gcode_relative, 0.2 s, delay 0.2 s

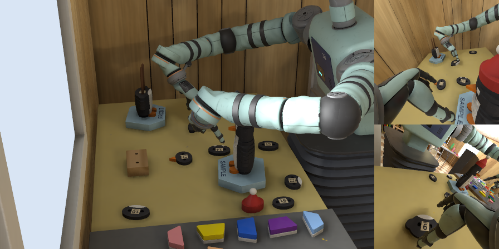R 493 -141 55, -19 -11 -98, -50 87 0, 54, tips 13 -6 105, 12 84 105, 6 36 59. L 490 197 152, -39 -32 -87, -64 77 0, 50, tips 13 3 104, 13 -82 105, 5 -37 62. Base. Camera 625 1424 805, -6 -89 -45, -100 8 -2

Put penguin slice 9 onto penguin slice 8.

T1 G91 G1 X-0.1 Y-0.4 Z-1.1 A-1.0 B3.6 C-13.5 S53.7
T1 M100 (middle) 0.0 -0.3 1.1
